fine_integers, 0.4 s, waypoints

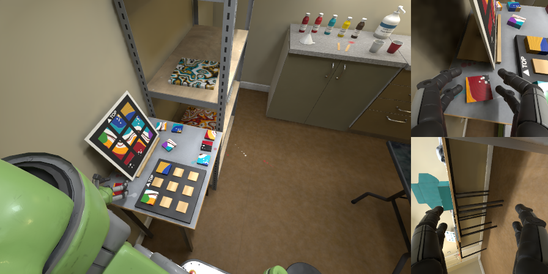R -14 -262 740, -90 -26 -36, 35 10 -93, 126, tips 18 -74 147, 18 74 147, -18 74 147, -18 -74 147. L 296 504 900, 71 13 -69, 19 -98 1, 65, tips 18 41 147, 18 -40 147, -18 -41 146, -18 40 146. Base. Head 20 51. Camera 101 26 1658, 59 22 -78, 35 -94 0
-1436,-26153,74012,-12903,-17148,11719,12610,1844,-7384,14667,1842,7366,14673,-1842,7366,14673,-1842,-7365,14673,29635,50363,89955,-28112,-2742,-12046,6503,1842,4067,14672,1842,-4036,14686,-1842,-4090,14638,-1842,4030,14649,0,0,0,3555,8916

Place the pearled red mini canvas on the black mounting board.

-1410,-26136,74022,-12893,-17143,11719,12610,1844,-7381,14669,1842,7362,14675,-1842,7362,14675,-1842,-7362,14675,29589,50464,87771,-28064,-2696,-11976,6533,1842,4079,14672,1842,-4060,14689,-1842,-4060,14635,-1842,4035,14652,-3,9,-1,3529,8919
